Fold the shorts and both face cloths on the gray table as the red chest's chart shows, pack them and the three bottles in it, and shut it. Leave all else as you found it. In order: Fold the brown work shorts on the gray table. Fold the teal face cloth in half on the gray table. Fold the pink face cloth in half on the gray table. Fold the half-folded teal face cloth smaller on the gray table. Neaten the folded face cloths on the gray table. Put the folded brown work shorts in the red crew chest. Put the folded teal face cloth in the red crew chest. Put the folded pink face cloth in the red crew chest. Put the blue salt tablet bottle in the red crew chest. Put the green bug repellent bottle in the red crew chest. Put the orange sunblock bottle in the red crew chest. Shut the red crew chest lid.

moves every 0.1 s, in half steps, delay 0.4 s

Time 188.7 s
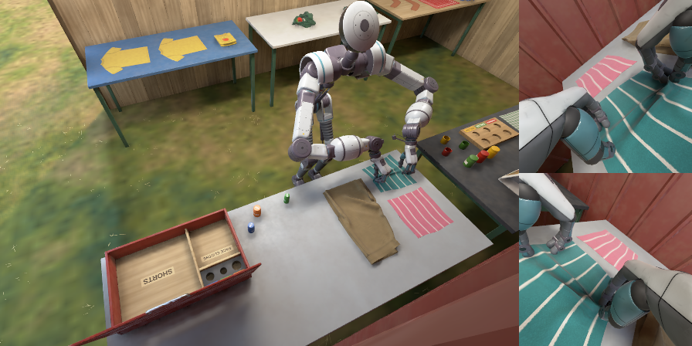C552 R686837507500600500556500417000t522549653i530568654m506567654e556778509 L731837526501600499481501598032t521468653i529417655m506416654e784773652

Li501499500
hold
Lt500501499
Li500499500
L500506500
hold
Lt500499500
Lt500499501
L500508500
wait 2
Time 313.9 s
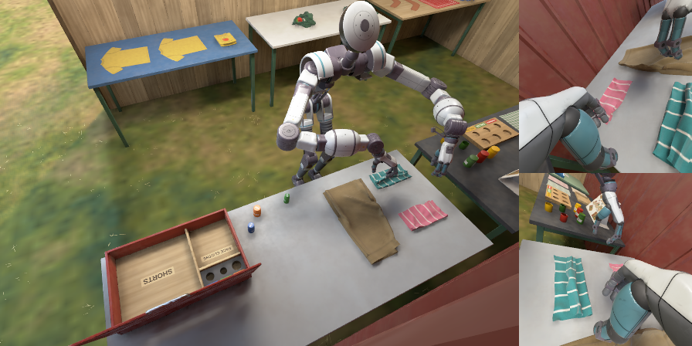C552 R677804493500600500596500473056t521520653i530596655m505596655e536747504 L755804500500600500520500598056t522480653i530404655m506403654e786763636

R520524509497528501500t500503500i500497500m500498500 L469518522500482500500t500495500i500504500m500503500
R522526510497528501500t501511499i500492499m500495500e532522495 L467520523500482500500t500499500i500502500m500502500e501506514
R522528510498530499500t500501500i500498500m500498500 L466522524500482500500t500497500i500504500m500505500
R520534509500530500500i500499500m500499500 L465528526500482500500t500501500i500501500m500500501
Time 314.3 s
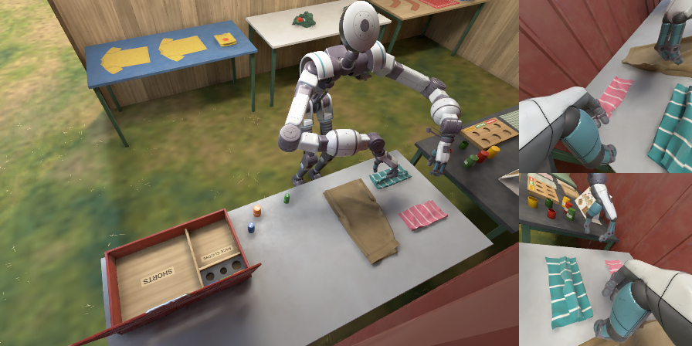C552 R680807495500600501590500457047t522526653i530592654m505594654e541751503 L751806503500600500510500599046t521474653i530409654m506406654e786765639

R520538509499528502500t500502500i500497500m500498500 L465532526500482500500t500494500i500504500m500501500
R518538508499528502500t500499500i500499500m500499500 L466534524500482500500t500501500i500501500m500501500
R514540508499528502500t500503500i500497500m500496500 L467538523500482500500t500498500i500503500m500505499
R513540505498526499500t500499500i500500501m501500500e530530503 L470540520500484500500t500499500i500502500m500505500
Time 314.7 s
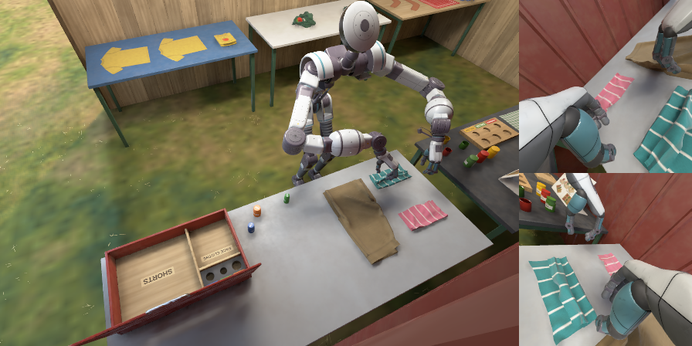C552 R684812497501600500580500440038t522531652i530587654m505590654e547757503 L744810508500600500498500600041t521472653i530411654m506410654e785767641

R511540504498522499500t500507499i500495499m500498499 L473542519500484500500t500497500i500504500m500505500
R510540503500520500500t499499501i500499500m500499500 L478544515501488498500t500497500m500504500
R506540506499516502500t499501501i500497500m500496501 L481546513501490498500m500501500
R505538503t500501501i500498501 L488544509t501488498i500508498m500504499
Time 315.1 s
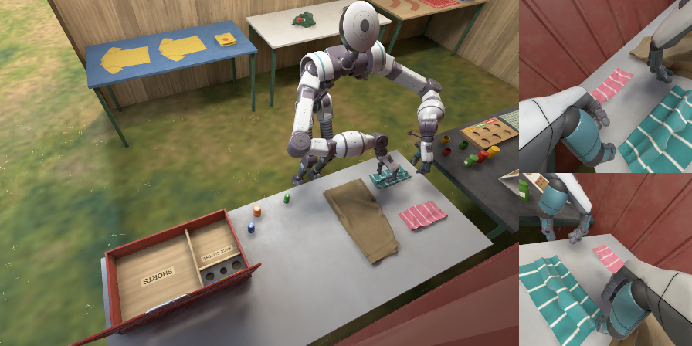C552 R687819498500600501568501427037t522530653i530586654m505588654e553762503 L738816512500600499486501599038t521471653i530414654m506411654e784770643

R503534502t500503500m500495500 L491542508t500499500i500501500m500502500e494512506
R502530501500500500500t500506499i500497499m500498499 L493538505t500499500i500501500m500501500
R501526503t500501500i500500499m500498500 L495534502t500493498i500505499m500503499
R500522500m500499500 L497526501t500501500i500499500m500500501
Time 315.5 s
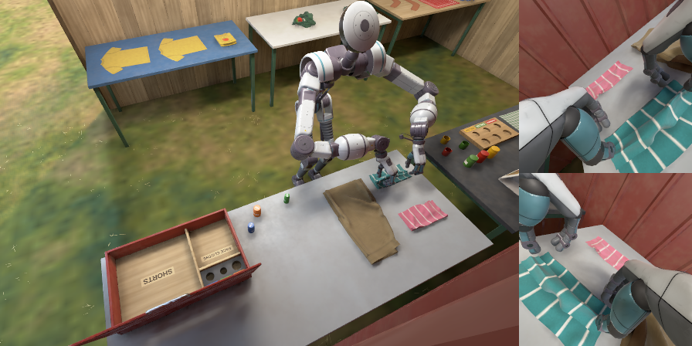C552 R689827499500600500557500418033t521532653i530583654m506586654e558768504 L733825515500600500477500597031t522468653i530417654m506416654e782776644

R500518500 L499522502t500494499i500503499m500502500
Ri500500501e501498498 Lt499506502i500495501m500499501
Li500497501
hold
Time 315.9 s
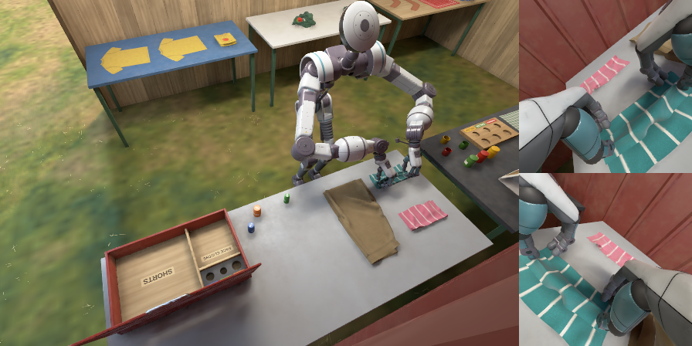C552 R690834499500600500556500417025t521536653i530580654m506582654e559772506 L732834516500600500476500597019t522460652i530423653m506420654e780779645

L500500500
hold
R500502500 L500502500
R500504500 L500504500
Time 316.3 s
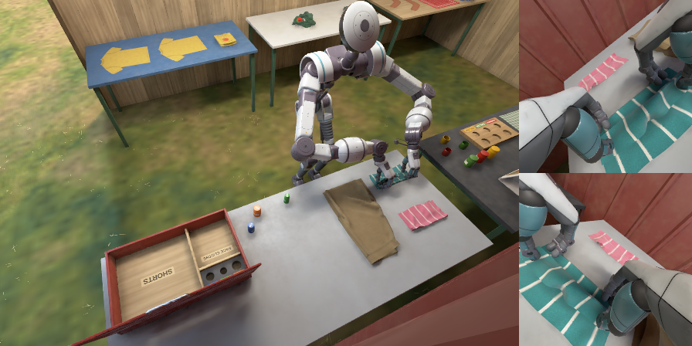C552 R690836499500600500556500417026t521535653i530581655m506581654e559772506 L732836517500600500476500597024t521463653i530420654m506419654e780780645

R500506500 L500506500
R500506500
R500506500 L500504500
L500506500
Lt501500500m500499500
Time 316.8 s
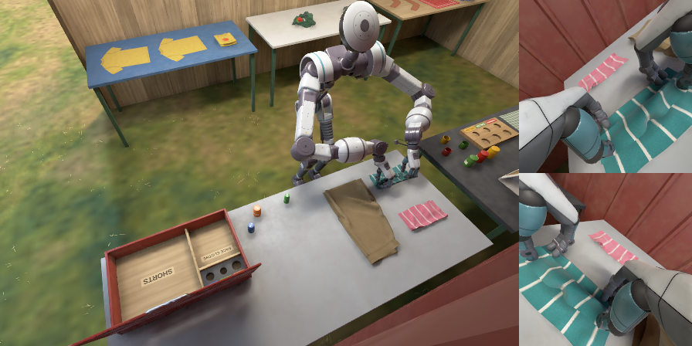C552 R690836499500600500556500417026t521535653i530581655m506581654e559773506 L732836517500600500476500597026t521465653i530419654m506419654e780780645

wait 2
R499504502t500497500i500504499m500503500 L500504500t501503500i500497500m500496500
R498504503t500496500m500504500 L500504504t501504500i500496500
R497504505i500505499 L499504506t501505500i500495500m500495500
R497502505t500493500i500506500m500505500 L499504506t501507501i500494501m500494501
R497504505t500492500i500504500m500505500 L499502506t500507501i500494501m500494501
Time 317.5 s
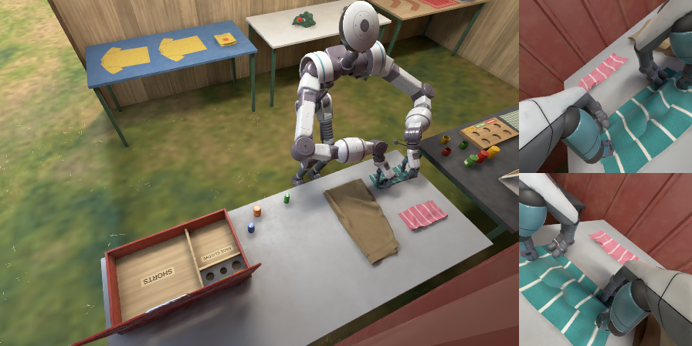C552 R690837499500600500556500417026t521535653i530581655m506581654e559773506 L731837517500600499476501597026t521465653i530419654m506419654e780780645

R497504505t500490500i500504501m500506500 L499504506t500509500i500492500m500492500
R496504507t500492500i500502501m500503500 L499504506t500507500i500494500m500494500
R496504507t501490501i500505501m500505501 L498504508t500509500i500492500m500492500
R496504507t500495500m500503500 L498504508t500506500m500495500
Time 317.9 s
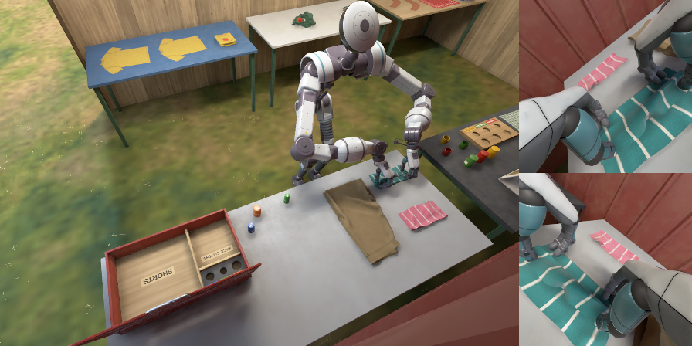C552 R689837500500600500556500417033t521532653i530586654m506585654e559773506 L731837518500600499476501597033t522468653i530415654m506414654e780780646

R497504505i500506500m500504500 L499504506t500508500i500492500m500493501
R497504505t500501500i501505500m500503500 L499504506t500507500i500493500
R497504505t500498500i501507500m500505500 L499504506t500509500i500492500m500493501
R497502505m500503500 L499504506t500507500i501493500m500493500
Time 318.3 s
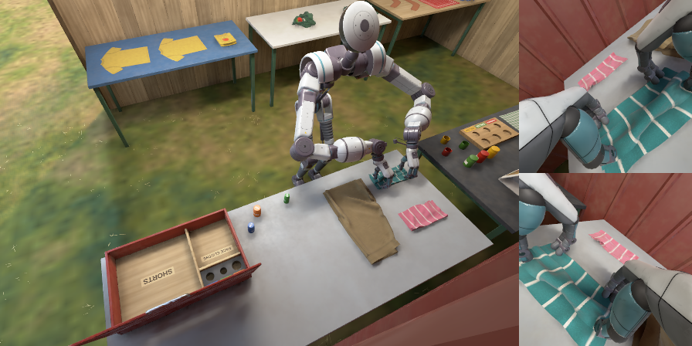C552 R689837501500600500556500417048t521522653i530591655m506591654e558773507 L731837519500600499476501597048t522476653i530408654m506407654e780780647

R497504505t500495500i500508500m500506500 L499504506t500507500i501493500m500493500
R495504504t500497500i500505500m500503500 L501504507t500507500i501493500m500493500
R495504504t500493501i500507500m500506500 L501504507t500507500i500494500m500493500
Rt499493500i500507500m500506500 L500504504
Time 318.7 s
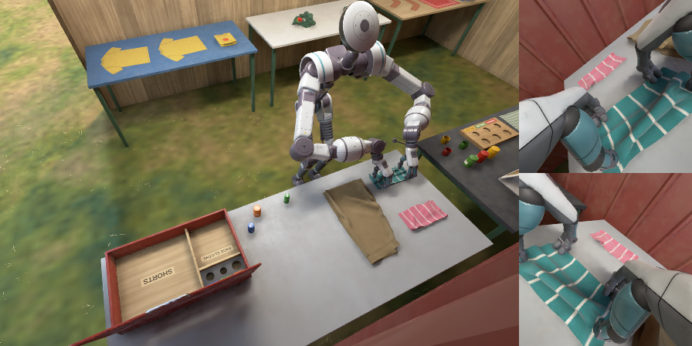C552 R688837502500600500556500417056t521520653i530596655m506596655e558774507 L730837520500600499476501597063t522484653i530400654m506401655e780780648

R499504502t499493500 Lt499500500i500498500m500497500
Rt499494500m500504500 Lt499490500i500506500m500503500
Ri501501500m500502500 Lt500481499i499512500m500508500
Rt499499500i500502500 Lt501472497i499518499m500511499
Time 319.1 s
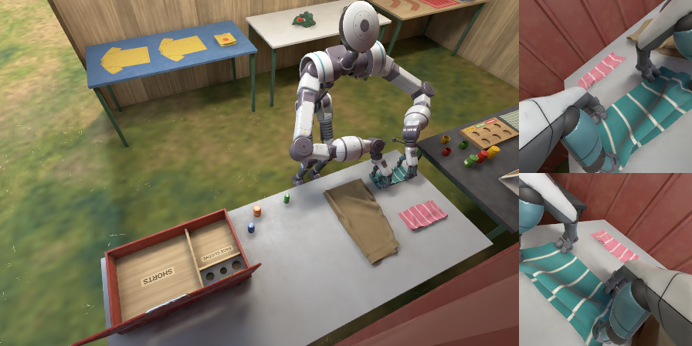C552 R687837504500600500556500417065t522516653i530603655m506601654e557774507 L730837522500600500476501597076t522490653i530393655m506394654e781780649

Rt500506500i500497500m500498500 Lm500510499
Rt500513499i500493500m500496500 Lt500489498i500509499m500508499
Rt501519498i500488499m500493499 Lt499499500m500507500
Rt501516498 Lt499504501
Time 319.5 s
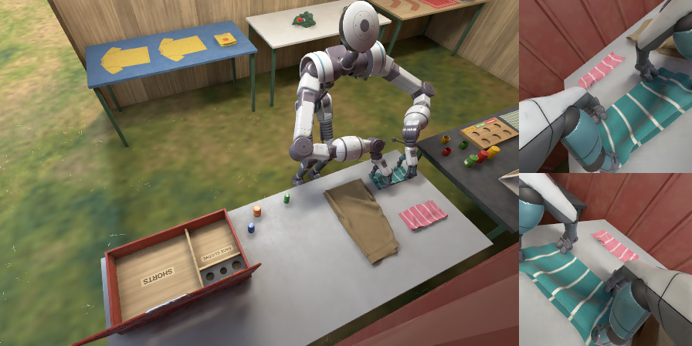C552 R687837504500600500556500417075t522511653i530607655m506606654e557774507 L730837522500600500476500597061t522479653i530400655m506397654e781780649

Ri500492500m500494500
R498502499t500503500m500495500 Lt500503502m500502501
Rt499498501m500496501 Lt500503502i500500501
Rm500497500 Lt500504501i500499501
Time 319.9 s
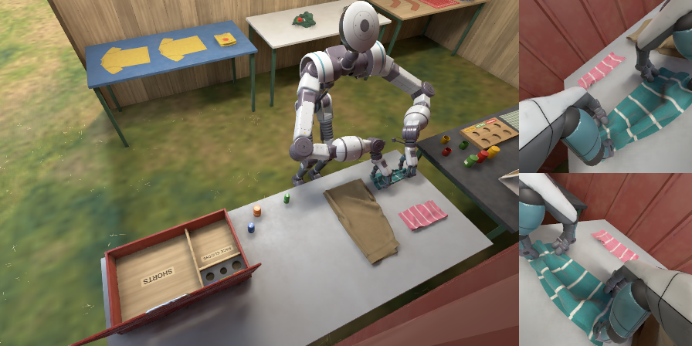C552 R687837504500600500556500417054t522526652i530599654m506601654e557774507 L730837522500600499476501597035t522464651i530411654m506408653e780780649

Lt500502500i500500501m500502500
Rm500498500 Lt500502500
Rt500499500
Rt500498500 Lt500502501
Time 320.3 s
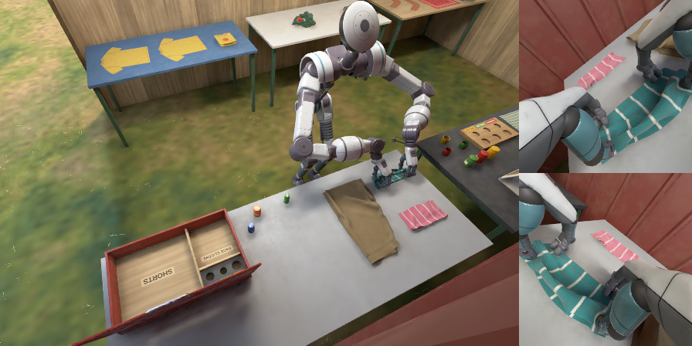C552 R687837504500600500556500417045t522530652i530595654m506595654e557774507 L730837522500600500476500597036t522467653i529411654m506410654e781780649

R500498500 L502500501
R498486499 L502486501
R498470499 L502472501
R497456498t500499500i500501500 L502458501
R497450498t500493501m500503501e497474489 L505452503t500504500i500499500m499498501
R492448498t500490501i500505501m500506501e494470490 L508446502t500508500i500495500m499495501
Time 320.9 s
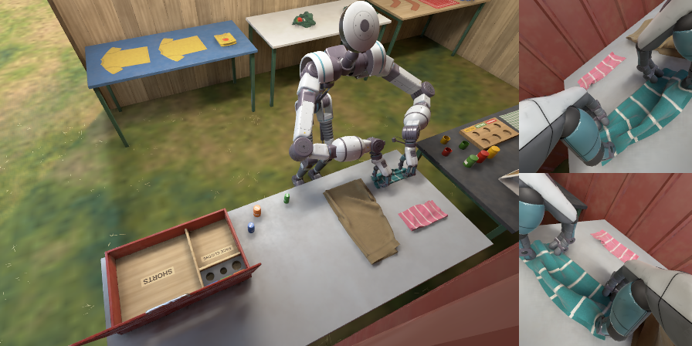C552 R687836504500600500556500417046t522528652i530594654m506593654e557774507 L730836522500600500476500597037t522469653i529411655m506412654e781779649

R489446496t500488500i500508500m500509500e490468490 L511444504t500511500i500492500m500492500
R487446495t500491500i500508500m500508500e487470490 L515446506t500512500i500490500m500490500
R483448493 L517448507t500511500i500490500m500490500
R482450492 L518450505m500493500
